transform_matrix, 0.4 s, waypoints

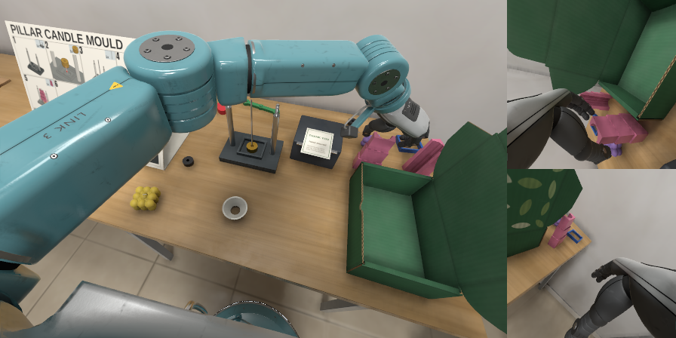R 429 -489 90, 0 0 -100, 100 0 0, 96, tips 15 -12 123, 21 106 124, 4 106 125. L 566 -207 118, 46 -6 -88, 13 99 0, 62, tips 15 -8 125, 21 -85 125, 4 -85 125. Base. Head 12 54. Camera 172 16 455, 58 13 -81, 22 -98 0
right matrix: 0.000 1.000 0.000 0.429 1.000 0.000 0.000 -0.489 0.000 0.000 -1.000 0.090; gripper: 0.096; thumb: 0.015 -0.012 0.123; index: 0.021 0.106 0.124; middle: 0.004 0.106 0.125
left matrix: -0.875 0.133 0.465 0.566 0.117 0.991 -0.063 -0.207 -0.469 -0.001 -0.883 0.118; gripper: 0.062; thumb: 0.015 -0.008 0.125; index: 0.021 -0.085 0.125; middle: 0.004 -0.085 0.125
base: 0.000 0.000 0.000
head: 0.217 0.939

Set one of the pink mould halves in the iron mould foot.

right matrix: 0.000 1.000 0.000 0.429 1.000 0.000 0.000 -0.489 0.000 0.000 -1.000 0.089
left matrix: -0.875 0.133 0.465 0.566 0.117 0.991 -0.063 -0.207 -0.469 -0.001 -0.883 0.111; gripper: 0.059; thumb: 0.015 -0.010 0.125; index: 0.021 -0.082 0.125; middle: 0.004 -0.082 0.125
